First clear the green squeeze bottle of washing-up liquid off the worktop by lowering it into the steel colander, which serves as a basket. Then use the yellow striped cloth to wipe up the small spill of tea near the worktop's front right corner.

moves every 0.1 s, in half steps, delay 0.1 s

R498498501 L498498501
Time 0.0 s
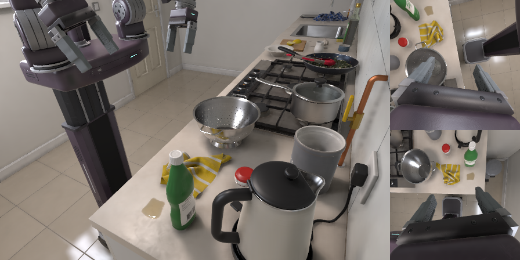C534 R444540387544589493467509406094e384449437 L482558457476591467437512577094e456454502

R502508496499502498500 L505498509500496500500
R512522488498504497500 L513500518500492500500
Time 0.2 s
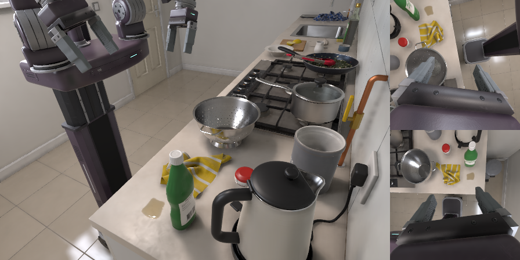C534 R444540387544589493467509406094e384449437 L482558458476591467437512577094e456454502

R525544476494506494500 L525500534500486500500
R536564462491510489500 L539498549500476500500
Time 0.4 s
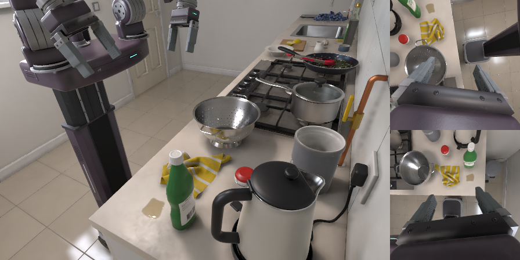C534 R445542386545589492466509407094e386449435 L483558459477591466435512575094e456454503

R540578455488512488500 L548500560500472500500
R539582453488514488500 L550500563502470499500
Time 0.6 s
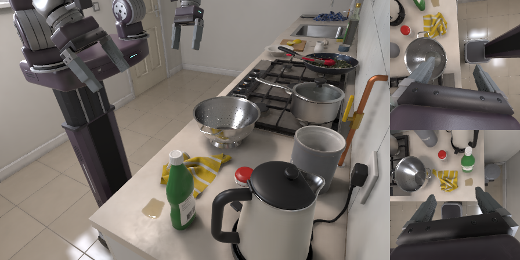C534 R450551380549586487462507408094e391451428 L489558466481591463427512567094e457454506

R539584453488514488500e542572454 L549500562502472499500e504498514
R537580452486514488500e534582463 L543500556502474499500e506500510
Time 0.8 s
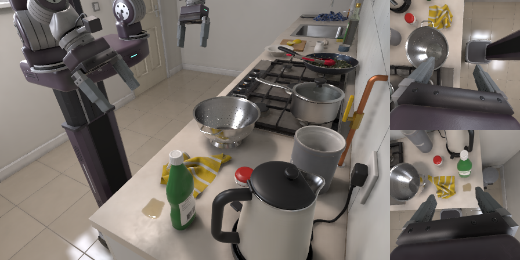C534 R455561375552584481458506410094e397456420 L494558473485591461420512559094e458454509

R538582451486514488500e533590469 L532500546500478500500e504500511
R539582453487514487500e534594471 L521498532500486500500e508498509
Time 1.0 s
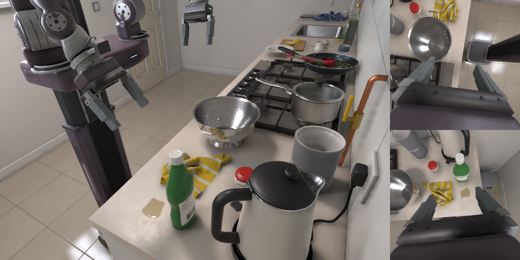C534 R460571369554580474453503412094e402465415 L499558478489591460415512551094e459454511

R536576455487512487500e528592474 L510500517502494499500e507498503
R532570455488512488500e525590480 L503500505502498499500e502500499
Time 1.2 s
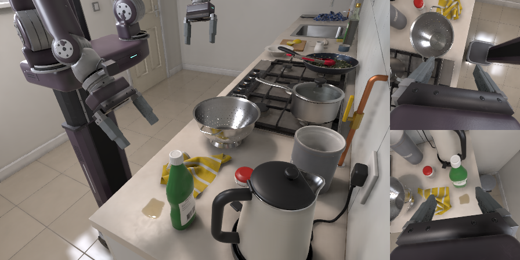C534 R464578366556578470450502413094e406475411 L500558481490591459413512548094e460454512

R525556464489510490500e520574486 Le499500498
R515536479491508493500
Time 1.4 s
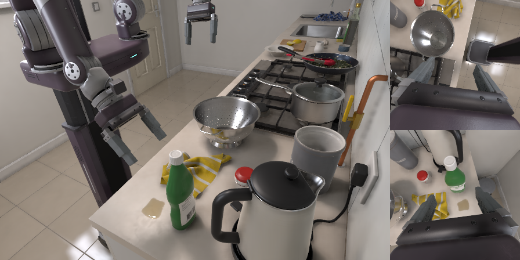C534 R468588360557574464446501416094e409485408 L501558481491591460412512547094e460454513

R508516490495504496500
hold
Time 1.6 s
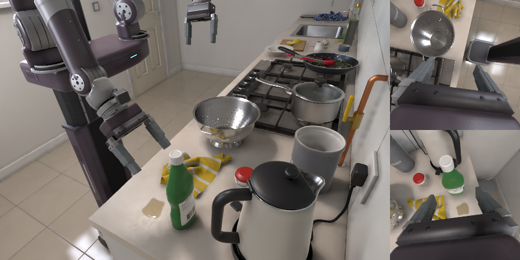C534 R470591358558572461444500417094e411490407 L501558481491591460412512547094e460454513

R497498499
hold
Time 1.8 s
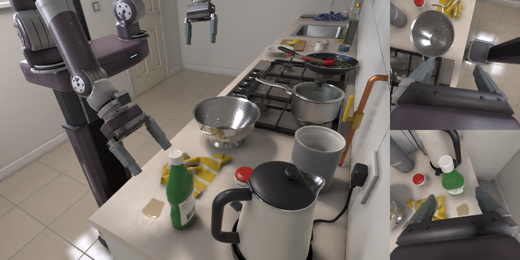C534 R470591358558571461444500417094e411491407 L501558481491591460412512547094e460454513

hold
hold
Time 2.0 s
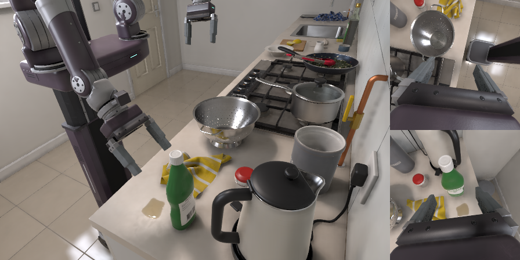C534 R470591357558571461444500417094e411491407 L501558481491591460412512547094e460454513

hold
R497496502 L497496502
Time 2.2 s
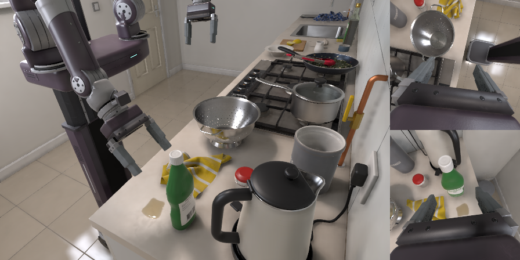C534 R470591357558571461444500417094e411491407 L501558481491591460412512547094e460454512

hold
L497498502
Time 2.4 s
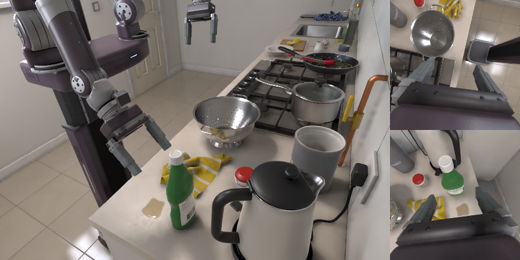C534 R470591357558571461444500417094e411491407 L501558481491591460412512547094e460454513

hold
hold
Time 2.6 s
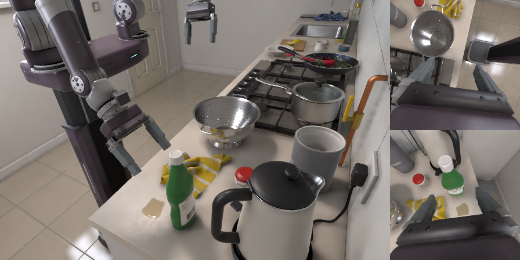C534 R470591357558571460444500417094e411491407 L501558481491591460412512547094e460453513

R511508496
R526522489499500498500
